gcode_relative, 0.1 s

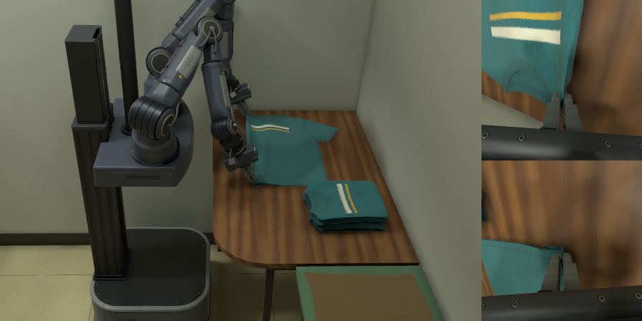R 385 -141 27, 45 0 -89, -89 0 -45, 5. L 385 306 26, 46 3 -89, -89 1 -46, 4. Base. Camera 253 -1679 1163, 5 82 -57, 100 -4 3

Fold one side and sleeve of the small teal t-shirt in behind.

T1 G91 G1 X-1.1 Y0.6 Z-0.9 A0.0 B-0.3 C0.0 S6.2
T2 G91 G1 X-1.5 Y0.0 Z-0.6 A0.0 B0.0 C0.0 S6.0
